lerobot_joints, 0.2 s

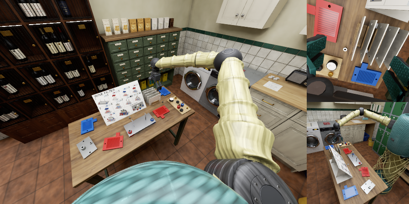R joints 106 45 57 82 105 71 -69, 864 -358 229, 1 0 -100, 98 18 1, 112. Torso joints 825. Base. Camera 126 -32 817, 66 -27 -70, -38 -92 0
{"j1.pos": 106.5, "j2.pos": 44.6, "j3.pos": 57.2, "j4.pos": 81.7, "j5.pos": 105.2, "j6.pos": 70.8, "j7.pos": -69.4, "grip.pos": 100, "t1.pos": 825.2, "forward.pos": 0.0, "left.pos": 0.0, "turn_left.pos": 0.0}

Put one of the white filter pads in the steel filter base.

{"j1.pos": 105.4, "j2.pos": 44.2, "j3.pos": 56.8, "j4.pos": 81.3, "j5.pos": 104.8, "j6.pos": 69.8, "j7.pos": -69.3, "grip.pos": 64, "t1.pos": 825.0, "forward.pos": 0.1, "left.pos": 0.0, "turn_left.pos": 0.0}
